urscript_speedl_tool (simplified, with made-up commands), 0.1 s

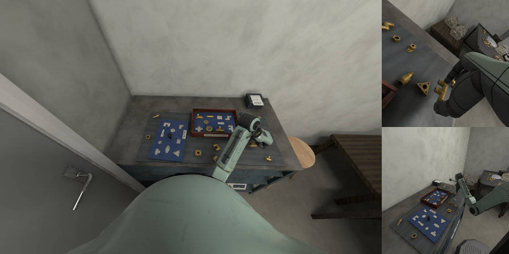R 373 657 369, 0 100 0, 100 0 0, 33, tips 19 19 149, 19 90 150, 8 53 77, -13 50 68. Base. Camera 1544, 0 80 60, 100 0 0

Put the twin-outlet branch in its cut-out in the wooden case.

speedl(in_tool([0.081, -0.037, -0.028, -0.03, -0.02, -0.67]), a=5)
rq_move(215)
set_thumb([0.000, 0.000, 0.000])
set_index([0.000, 0.000, 0.000])
set_middle([0.000, 0.000, 0.000])
set_ring([0.000, 0.019, -0.006])
set_base([0.000, 0.000, 0.00])
